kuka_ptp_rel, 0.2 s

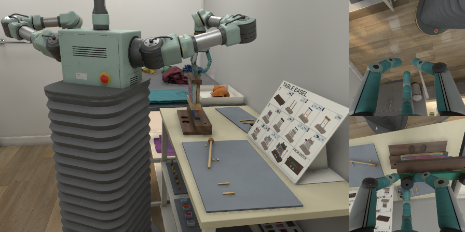R joints 121 64 -104 123 -110 116 -150, 379 -311 304, 0 0 -100, 98 -18 0, 40, tips 0 -28 146, 24 14 146, -25 14 146. L joints 132 75 -116 133 146 -116 140, 318 349 281, 0 0 -100, -71 -71 0, 29, tips 0 22 147, 19 -11 147, -20 -11 147. Torso joints 393. Base. Camera -1034 -664 571, 89 30 -33, 32 -95 2

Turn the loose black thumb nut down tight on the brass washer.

R: GRIP(26.4)
R: SET_thumb({thumb_x 0.0, thumb_y 7.8, thumb_z 0.0})
R: SET_index({index_x -6.9, index_y -4.5, index_z 0.0})
R: SET_middle({middle_x 7.2, middle_y -3.5, middle_z 0.1})
L: GRIP(29.0)
